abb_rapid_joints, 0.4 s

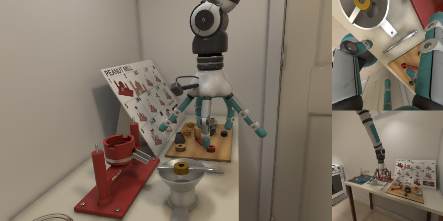R joints 32 41 111 0 29 83, 477 -255 114, 0 0 -100, -42 -91 0, 108, tips 0 -66 147, 112 -36 130, 35 48 147, -35 48 147, -113 -37 129. Torso joints 791. Base. Camera 624 274 320, -7 -96 -27, -99 9 -6
MoveAbsJ [31.5,40.5,110.5,0.0,29.2,83.1], vmax, fine, tool0;
g_MoveTo 107.7;
Set_thumb [0.0,-66.3,146.8];
Set_index [112.2,-36.1,129.9];
Set_middle [34.7,48.2,146.7];
Set_ring [-35.3,48.4,146.9];
Set_little [-113.0,-36.7,129.0];
Set_torso [791.4];
Set_base [0.0,0.0,0.0];

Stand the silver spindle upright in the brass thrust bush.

MoveAbsJ [31.6,41.9,110.2,0.0,28.0,83.0], vmax, fine, tool0;
g_MoveTo 76.1;
Set_thumb [0.0,-53.0,146.8];
Set_index [113.1,-36.3,129.1];
Set_middle [23.6,32.6,142.8];
Set_ring [-24.3,33.7,143.9];
Set_little [-113.0,-36.6,129.2];
